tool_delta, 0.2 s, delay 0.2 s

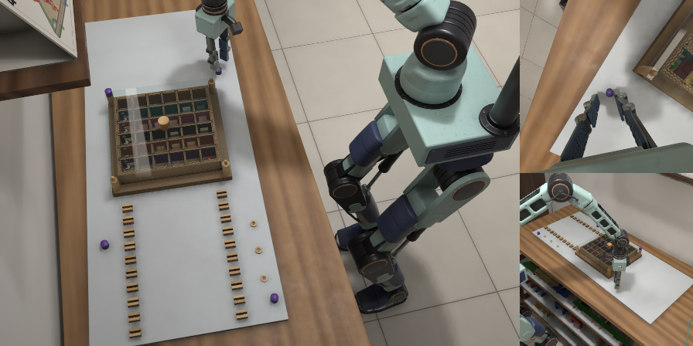R -110 1173 1150, 0 100 1, -53 1 -85, 34. Base. Camera 1231, 0 83 55, 100 0 0

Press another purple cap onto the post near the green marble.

R500509522498499500500 B500500500
